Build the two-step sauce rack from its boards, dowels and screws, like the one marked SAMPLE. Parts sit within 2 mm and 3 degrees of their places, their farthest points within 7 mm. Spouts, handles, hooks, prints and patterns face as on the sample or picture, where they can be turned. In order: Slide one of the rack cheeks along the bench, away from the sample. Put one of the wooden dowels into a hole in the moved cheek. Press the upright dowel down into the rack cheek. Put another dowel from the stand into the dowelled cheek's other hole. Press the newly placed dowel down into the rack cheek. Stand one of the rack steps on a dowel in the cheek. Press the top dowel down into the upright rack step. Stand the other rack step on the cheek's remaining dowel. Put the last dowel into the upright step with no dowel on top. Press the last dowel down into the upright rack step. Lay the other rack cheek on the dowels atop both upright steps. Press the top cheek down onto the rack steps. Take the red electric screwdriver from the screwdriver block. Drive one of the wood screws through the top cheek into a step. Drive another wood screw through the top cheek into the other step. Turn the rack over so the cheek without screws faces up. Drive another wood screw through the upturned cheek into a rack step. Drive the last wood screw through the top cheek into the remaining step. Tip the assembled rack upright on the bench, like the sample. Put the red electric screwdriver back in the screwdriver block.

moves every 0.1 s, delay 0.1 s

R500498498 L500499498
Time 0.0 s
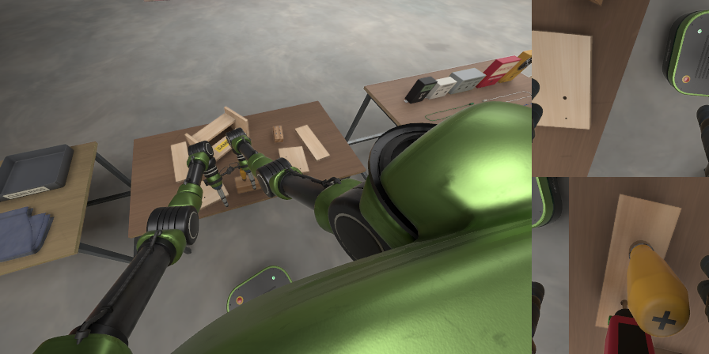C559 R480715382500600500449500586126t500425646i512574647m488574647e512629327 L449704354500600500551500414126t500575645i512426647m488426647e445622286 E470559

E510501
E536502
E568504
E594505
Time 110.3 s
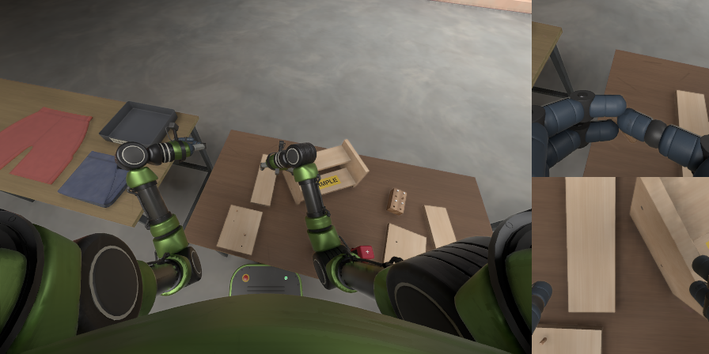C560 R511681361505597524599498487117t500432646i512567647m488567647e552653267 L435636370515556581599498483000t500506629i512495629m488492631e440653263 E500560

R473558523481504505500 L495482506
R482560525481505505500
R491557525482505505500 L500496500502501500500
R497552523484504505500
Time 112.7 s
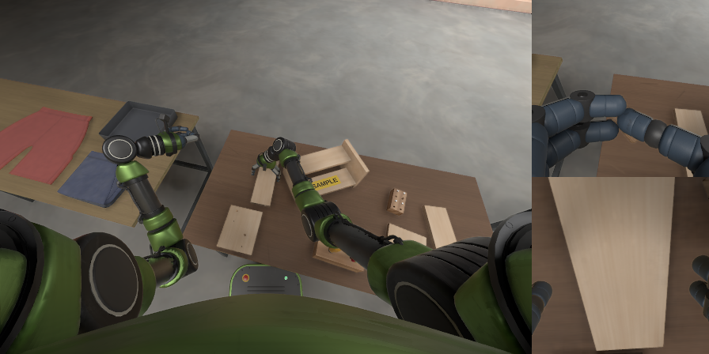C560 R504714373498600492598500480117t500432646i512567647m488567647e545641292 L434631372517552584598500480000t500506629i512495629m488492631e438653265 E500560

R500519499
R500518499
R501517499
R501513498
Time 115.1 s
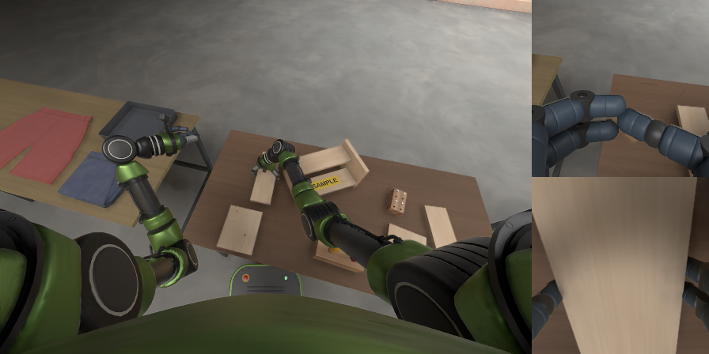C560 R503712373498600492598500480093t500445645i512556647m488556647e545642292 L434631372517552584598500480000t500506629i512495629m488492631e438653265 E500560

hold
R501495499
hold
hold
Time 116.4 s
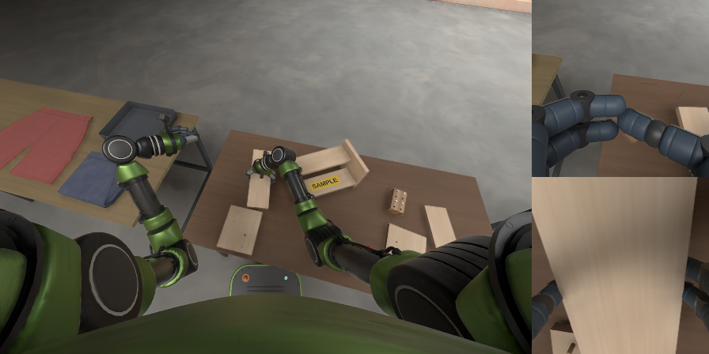C560 R494701359485598513599516500093t500446645i512556647m488556647e550651270 L434631372517552584598500480000t500506629i512495629m488492631e438653265 E500560

R481476465518485511500
R483476466518485511500
R485477468518485511500
R486477469518485512500
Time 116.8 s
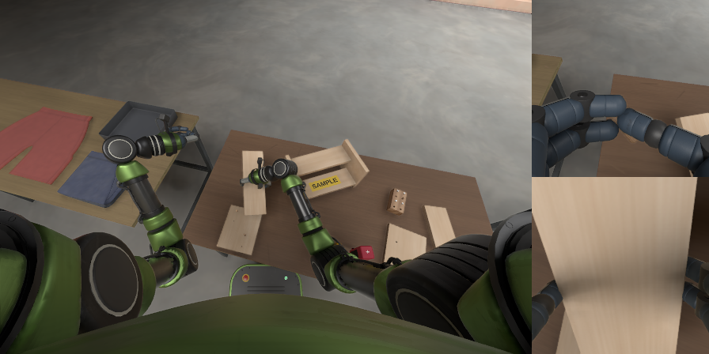C560 R488695350472592526595524518093t500446645i512556647m488556647e554654257 L434631372517552584598500480000t500506629i512495629m488492631e438653265 E500560

R488478471518485512500
R489478473517485512500
R490479474517485511500
R491481476517485511500
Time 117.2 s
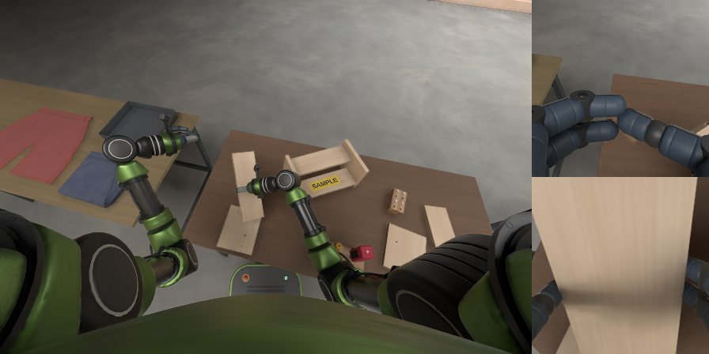C560 R484688342456582537587530538093t500446645i512556647m488556647e558655248 L434631372517552584598500480000t500506629i512495629m488492631e438653266 E500560

R492482477518485511500
R493483480518485512500
R493485481518485512500
R493486482518485512500
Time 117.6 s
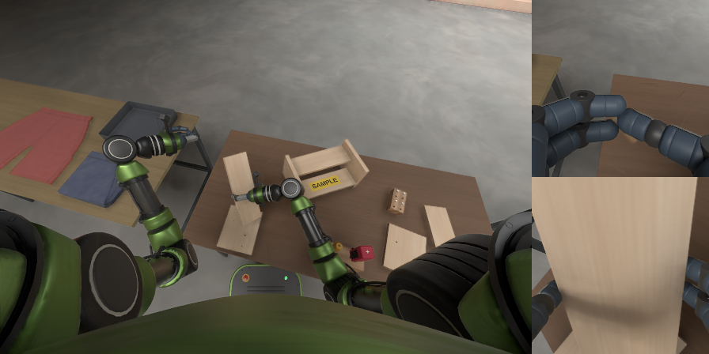C560 R481682335440568543576530557093t500446645i512556647m488556647e560655241 L434631372517552584598500480000t500506629i512495629m488492631e438653266 E500560

R493488483518485512500
R493489485518485512500
R492491485518485512500
R492492487518485512500
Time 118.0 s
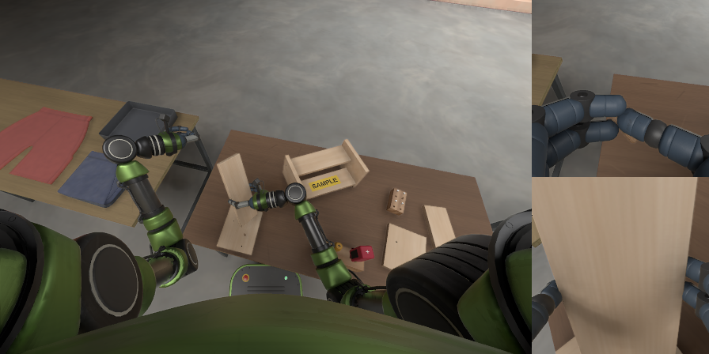C560 R478679331426551543561526574093t500446645i512556647m488556647e561655239 L434631372517552584598500480000t500506629i512495629m488492631e438653266 E500560

R491494487518486512500
R491495488517486512500
R491496489517486512500
R491497489518485512500
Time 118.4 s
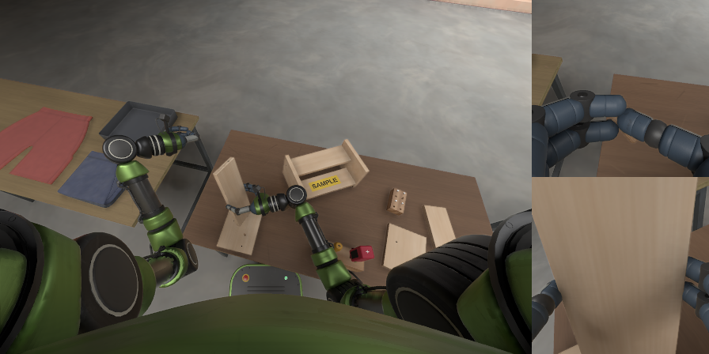C560 R474677326413530538544517588093t500446645i512556647m488556647e561655240 L434631372517552584598500480000t500506629i512495629m488492631e438653266 E500560

R491499490518485512500
R491502491516487511500
R492504492513489509500
R494508494509492506500
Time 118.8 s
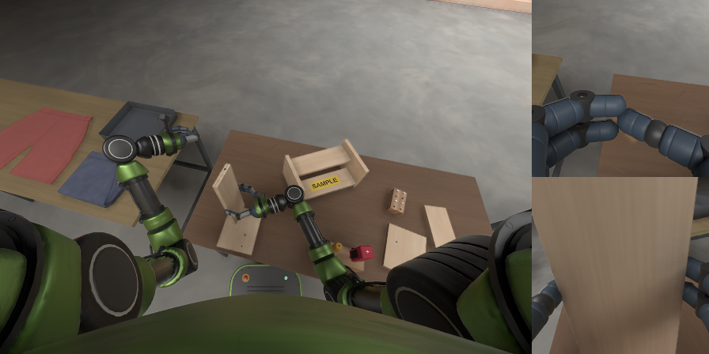C560 R471677323405514528529505596093t500446645i512556647m488556647e559655245 L434631372517552584598500480000t500506629i512495629m488492631e438653266 E500560

R496510496506495504500
R498510497
R500508498
hold
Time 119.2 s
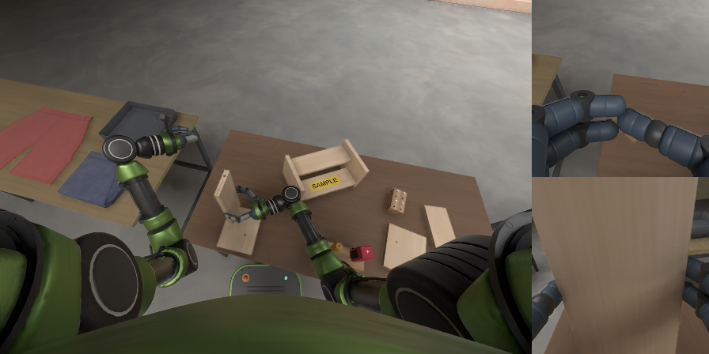C560 R470680323404509525525501597093t500446645i512556647m488556647e558655247 L434631372517552584598500480000t500506629i512495629m488492631e438653266 E500560

hold
hold
hold
hold
R500500499
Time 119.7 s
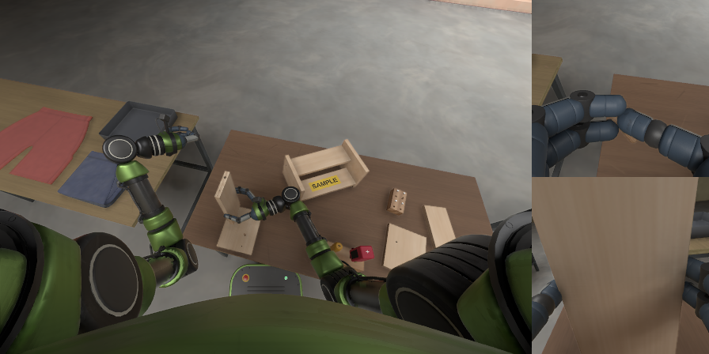C560 R470681323404509525525501597093t500446645i512556647m488556647e558655247 L434631372517552584598500480000t500506629i512495629m488492631e438653266 E500560

hold
R500501499501500500500
R500501498
R500501498
R499501498501499501500
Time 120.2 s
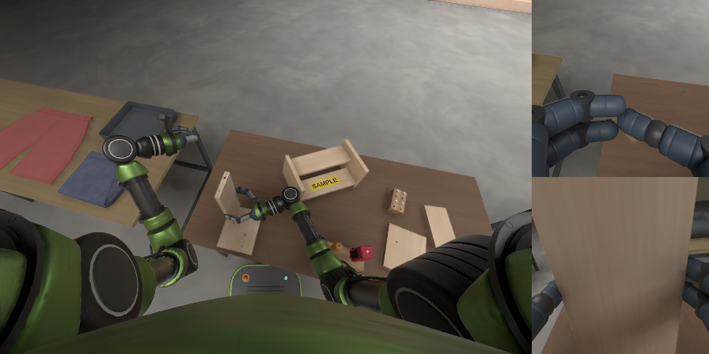C560 R470681322404509525525500597093t500446645i512556647m488556647e558655247 L434631372517552584598500480000t500506629i512495629m488492631e438653266 E500560

R500501498
R500501499
R500502499
R500502499
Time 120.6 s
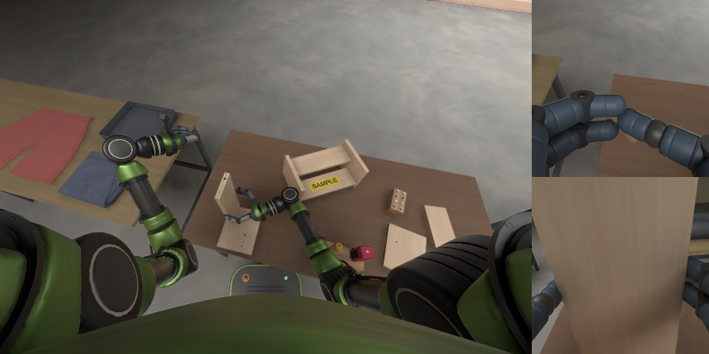C560 R469682322403508524524500597093t500446645i512556647m488556647e558655248 L434631372517552584598500480000t500506629i512495629m488492631e438653266 E500560

R500503498
R501504498
R501505499
R501505499
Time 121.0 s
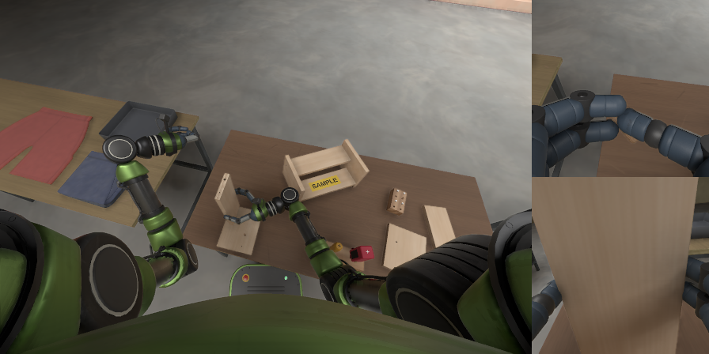C560 R469683322403508524524500597093t500446645i512556647m488556647e558655248 L434631372517552584598500480000t500506629i512495629m488492631e438653266 E500560

R501504499
R501504499
hold
hold
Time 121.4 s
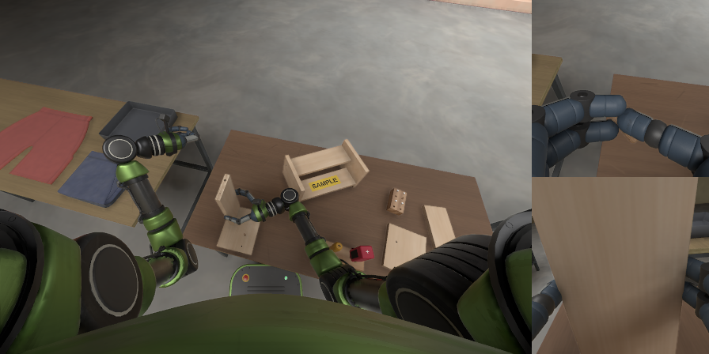C560 R469685322403508524524499597093t500446645i512556647m488556647e557655249 L434631372517552584598500480000t500506629i512495629m488492631e438653266 E500560

hold
R500502499
Rt500542493i500465497m500464497
R501504499
R501505499
R501507499
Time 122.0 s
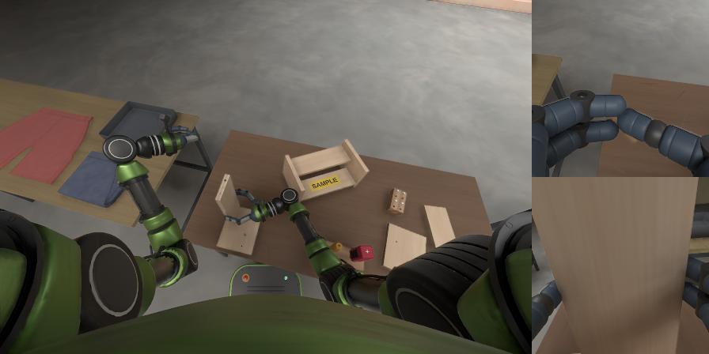C560 R469685323403507524524499597093t500446645i512556647m488556647e557655249 L434631372517552584598500480000t500506629i512495629m488492631e438653266 E500560

R501508499
R501509499
R501510499
R501511499
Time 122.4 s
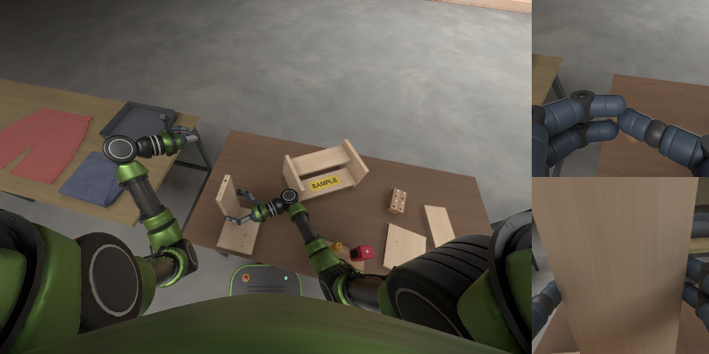C560 R469686323403507524524499597093t500446645i512556647m488556647e557655250 L434631372517552584598500480000t500506629i512495629m488492631e438653266 E500560

R501511499
R501512499
R501512499
R501512499 L500499500
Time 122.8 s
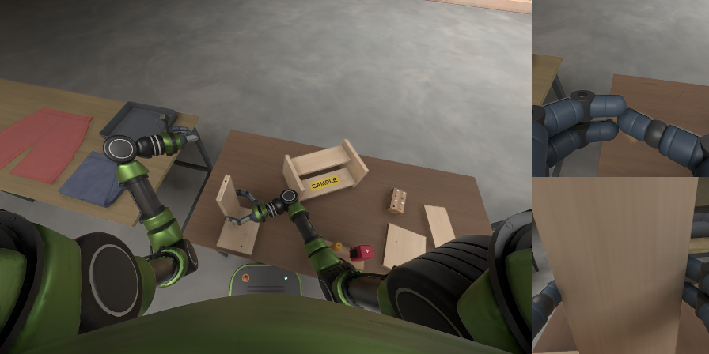C560 R469687323403506524524499597093t500445645i512556647m488555647e557655251 L434631372517551584598500480000t500506629i512495629m488492631e438653267 E500560

hold
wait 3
R501508498
R501506498
R501504498
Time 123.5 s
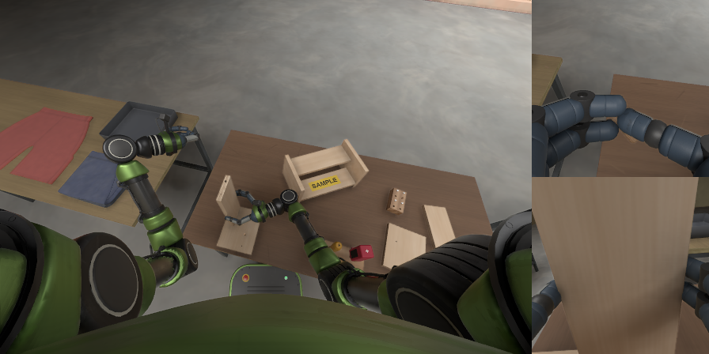C560 R469688323403506524524499597093t500445645i512556647m488555647e557655251 L434631372517552584598500480000t500506629i512495629m488492631e438653267 E500560

R500503499t500533497i500473499m500473499
Rt500511501i500491501m500491501
Rt500499500i500501500m500501500
Rt500498500i500502500m500502500
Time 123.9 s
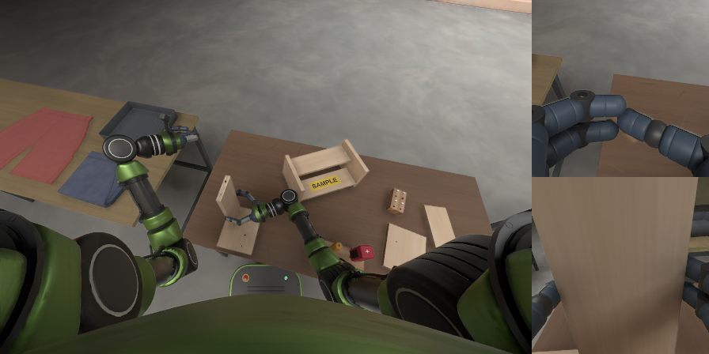C560 R469688323403507524524499597096t500444645i512556647m488556647e557655250 L434631372517552584598500480000t500506629i512495629m488492631e438652266 E500560

Rt500498500i500503500m500503500
Rt500497500i500504500m500504500
Rt500491500i500507500m500507500
Rt500493500i500504500m500504500
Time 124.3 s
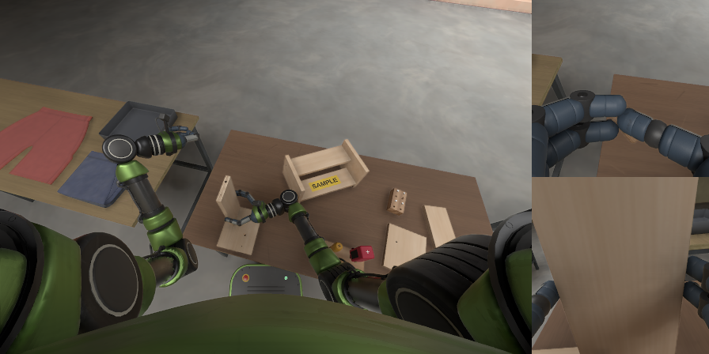C560 R469688322403508524524500597105t500439645i512561647m488561647e557655250 L434631372517552584598500480000t500506629i512495629m488492631e438652266 E500560

Rm500502500
Rt500500501
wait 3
R503499498
R506499497
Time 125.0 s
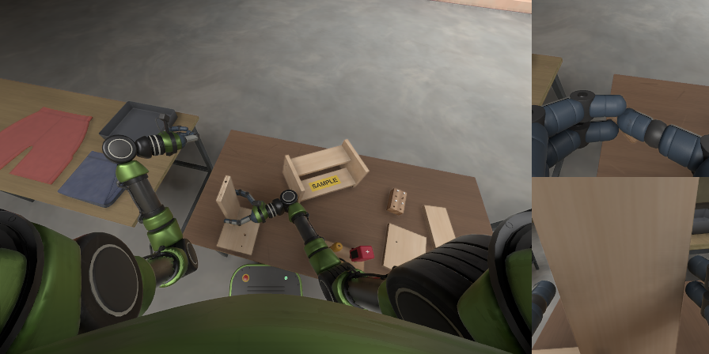C560 R469688322403508524524500597111t500435646i512563647m488563647e557655250 L434631372517552584598500480000t500506629i512495629m488492631e438653266 E500560

R511499496
R516498495
R521494493500501500500
R523488490500502499500
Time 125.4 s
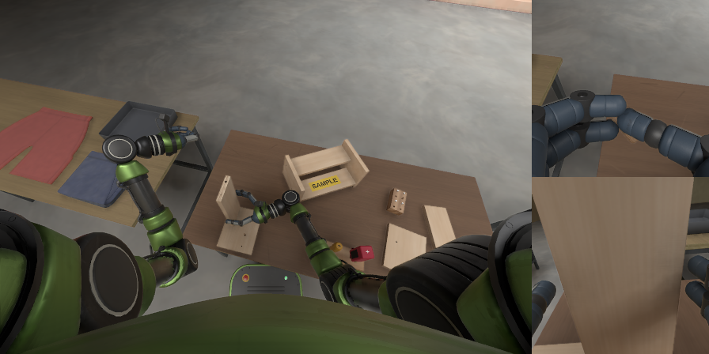C560 R473688321403508524524500597111t500435646i512563647m488563647e558655247 L434631372517552584598500480000t500506629i512495629m488492631e438653266 E500560

R525478486501505499500
R525468482502508499500t500497500i500504500m500504500
R530460480503512499500
R535456479503515500500
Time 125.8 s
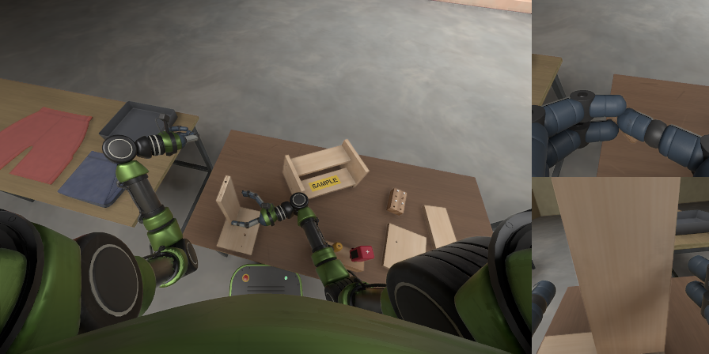C560 R481680317405509531531498595116t500433646i512566647m488566647e561655235 L434631372517552584598500480000t500506629i512495629m488492631e438653266 E500560

R543456483502518500500t500499500
R549459487500519501500
R549463492499519502500
R544466496498517502500
